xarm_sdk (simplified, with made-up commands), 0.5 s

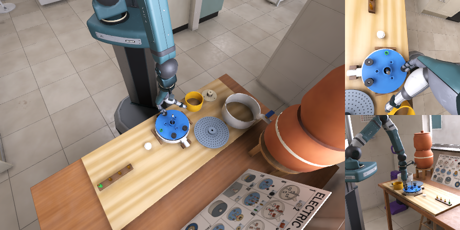R 326 339 116, -5 59 -81, 5 -80 -59, 96, tips 15 -12 123, 24 107 123, 7 105 125. Base. Camera 732 419 748, -51 -10 -86, -23 97 2
arm.set_servo_cartesian([326.3, 339.1, 116.1, -143.7, 0.7, 4.0])
arm.set_gripper_position(850)
arm.move_thumb(15.2, -12.4, 123.0)
arm.move_index(24.1, 107.0, 123.4)
arm.move_middle(7.0, 104.6, 125.5)
base.move(0.0, 0.0, 0.0)

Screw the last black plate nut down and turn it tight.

arm.set_servo_cartesian([324.8, 339.0, 118.8, -143.1, 0.3, 5.0])
arm.move_thumb(15.0, -13.0, 122.8)
arm.move_index(23.3, 101.2, 125.8)
arm.move_middle(7.1, 124.5, 121.4)
